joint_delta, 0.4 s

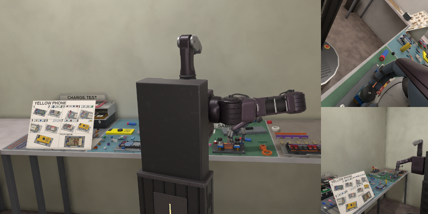R joints 88 47 -105 97 124 -61 -79, 430 -110 57, 1 0 -100, -42 91 0, 29, tips 12 19 104, 20 60 105, 5 60 105, -8 34 55, -18 33 50. Torso joints 614. Base. Camera -1102 -452 669, 86 43 -26, 43 -90 -5

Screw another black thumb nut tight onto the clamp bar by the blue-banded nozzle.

R499503500505499501501493t500505500i500495500m500495500r500500500l500500500 B500500500
